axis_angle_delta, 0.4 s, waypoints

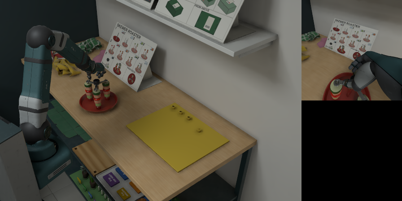R 584 223 166, 10 46 -88, 98 -22 0, 35, tips 16 22 124, 21 72 125, 4 73 125. Base. Camera -460 -942 1081, 66 49 -57, 60 -80 0

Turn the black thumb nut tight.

position: -0.8 -0.3 5.9; rotation: -0.68 -0.08 0.73 5.8; gripper: 4.5; thumb: 0.0 -0.5 0.0; index: 0.0 0.4 0.0; middle: 0.0 0.4 0.0
base: 0.0 0.0 0.0
